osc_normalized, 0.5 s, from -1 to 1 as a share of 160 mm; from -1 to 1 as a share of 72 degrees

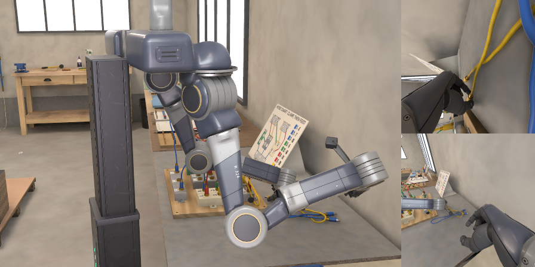R 439 -202 1074, -21 62 -76, 88 46 14, 14, tips 15 26 124, 15 67 125, 6 44 74, -10 41 66, -22 39 60. L 526 262 862, -25 67 -70, -90 -43 -9, 4, tips 11 -34 125, 15 -62 127, 7 -44 74, -10 -41 65, -21 -39 59. Base. Camera -273 -1136 1524, 33 91 -25, 94 -34 -1

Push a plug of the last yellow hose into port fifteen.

[0.003, 0.003, -0.001, 0.000, 0.000, 0.000, 0.72, 0.000, 0.000, 0.000, 0.000, 0.000, 0.000, 0.000, 0.000, 0.000, 0.000, 0.000, 0.000, 0.000, 0.000, 0.000, 0.009, -0.019, 0.133, 0.008, -0.002, -0.012, 1.00, 0.016, -0.168, -0.085, 0.035, 0.168, -0.090, 0.000, 0.000, -0.019, 0.000, 0.000, -0.013, -0.001, 0.002, -0.012, 0.000, 0.000, 0.000]
